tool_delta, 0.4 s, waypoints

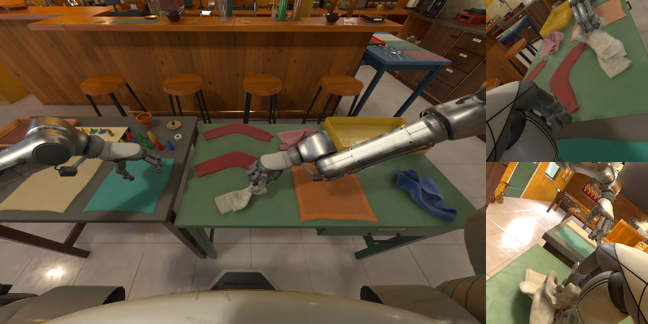R 59 498 320, -31 95 -1, -95 -31 -5, 10, tips 17 41 133, 24 66 135, 6 69 135, -12 65 131. L -341 457 331, 0 100 0, -87 0 -50, 69, tips 12 -8 134, 25 -94 135, 7 -93 135, -11 -94 131. Base. Head 0 50. Camera 1397, 0 77 64, 100 0 0

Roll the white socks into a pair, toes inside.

R502527470479501498498t500502500i500499500m500499500r500499500 L500500500500500500501t500500500i500500500m500500500r500500500 B500500500
